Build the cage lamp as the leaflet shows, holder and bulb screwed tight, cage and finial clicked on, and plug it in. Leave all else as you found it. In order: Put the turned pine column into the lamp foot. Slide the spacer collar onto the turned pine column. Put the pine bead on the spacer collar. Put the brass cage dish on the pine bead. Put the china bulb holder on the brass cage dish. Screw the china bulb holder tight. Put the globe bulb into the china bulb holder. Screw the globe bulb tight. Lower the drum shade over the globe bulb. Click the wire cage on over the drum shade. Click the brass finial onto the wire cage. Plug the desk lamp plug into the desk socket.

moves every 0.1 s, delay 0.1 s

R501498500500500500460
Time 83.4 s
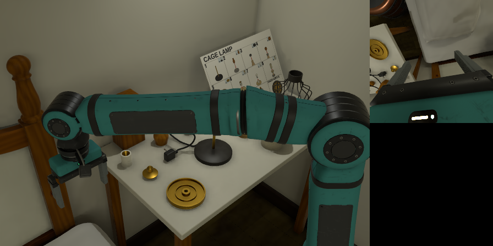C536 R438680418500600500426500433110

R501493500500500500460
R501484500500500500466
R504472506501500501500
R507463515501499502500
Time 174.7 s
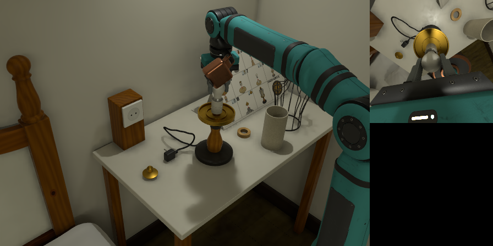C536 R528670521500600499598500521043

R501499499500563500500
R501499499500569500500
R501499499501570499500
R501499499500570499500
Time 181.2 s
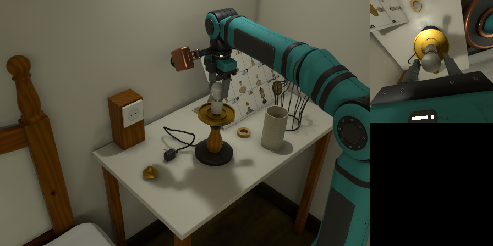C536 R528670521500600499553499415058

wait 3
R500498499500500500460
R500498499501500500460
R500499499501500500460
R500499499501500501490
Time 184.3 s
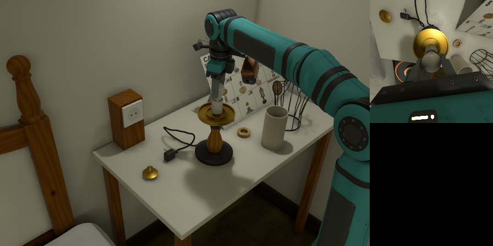C536 R528671521501600501550499587043

hold
R500500499
hold
R500500499500502500500
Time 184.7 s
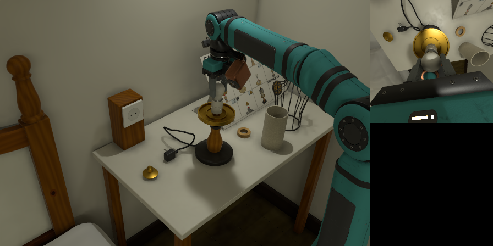C536 R528671521500600500574500568043

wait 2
R500500499500502500540
R500500499500502500540
R500500499500501500540
R500499499500500500538
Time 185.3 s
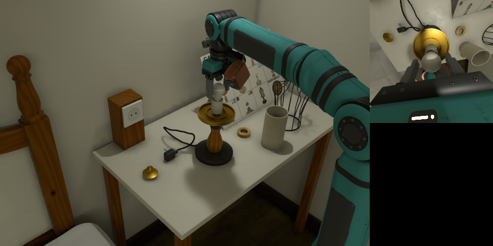C536 R528671521500600500575500567084

hold
hold
R500494499
R501485499
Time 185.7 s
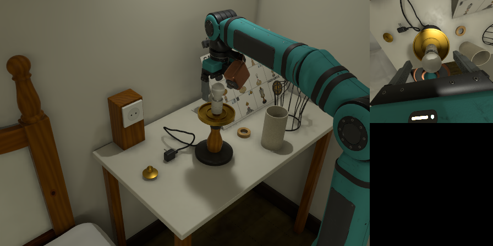C536 R528671521500600500574500567104

R502472500500499500500
R506457500500497500500
R517457503500488500500
R533470507500476500500
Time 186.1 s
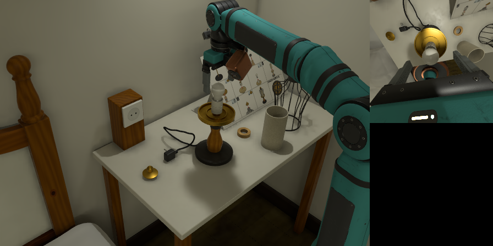C536 R529660522500600500572500570104

R548493511500466500500
R556513513500461500500
R558526513500459500500
R559532513500458500500
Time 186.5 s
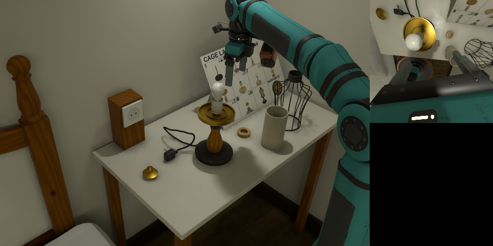C536 R546661526500600499536501593104

R559533513501458499500
R559532513501458499500
R559532513501458499500
R559533513501459499500
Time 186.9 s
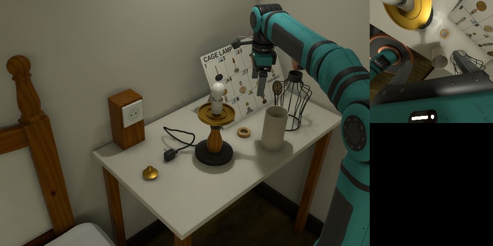C536 R563671530499600499493500600104

R553536512501463499500
R543541509501470499500
R529541506501479499500
R516536503
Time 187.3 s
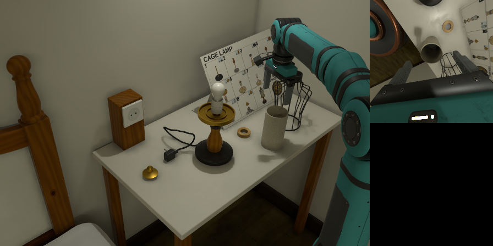C536 R581685535499600500451500587104

R507525500
hold
R500504498500500500500
hold
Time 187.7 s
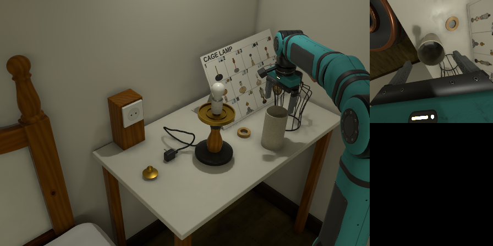C536 R583692535500600500448500585104

hold
hold
R500508499
R500518499
R500528499
